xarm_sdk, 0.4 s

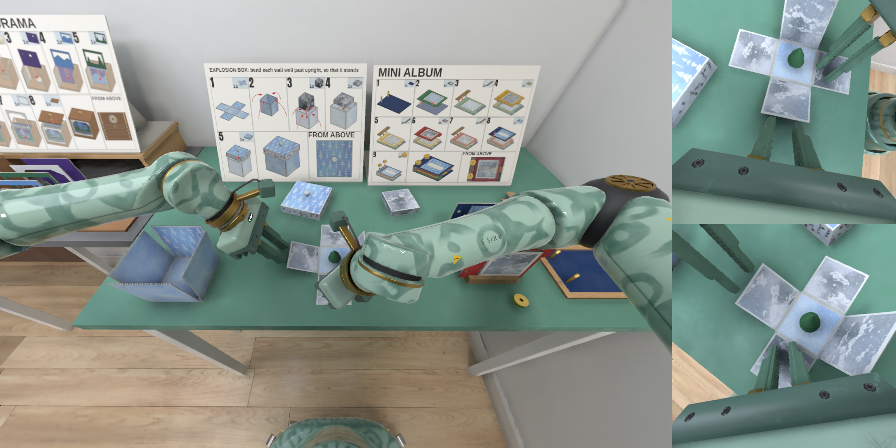R 404 8 856, 36 36 -86, 70 -72 0, 14. L 459 117 872, 0 -51 -86, -100 1 0, 24. Base. Head 0 49. Camera 190 0 1264, 66 0 -75, 0 -100 0
right.set_servo_cartesian([403.7, 8.3, 856.4, -179.9, -30.6, 44.0])
right.set_gripper_position(110)
left.set_servo_cartesian([458.7, 116.5, 872.1, -179.7, -30.5, -90.9])
left.set_gripper_position(188)
base.move(0.0, 0.0, 0.0)
head.move(-0.1, 48.6)

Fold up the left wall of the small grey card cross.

right.set_servo_cartesian([404.1, 7.7, 850.3, -179.7, -30.0, 44.0])
left.set_servo_cartesian([459.1, 98.2, 872.8, -179.8, -30.3, -90.8])
base.move(0.0, -0.2, 0.0)
head.move(-0.3, 48.6)
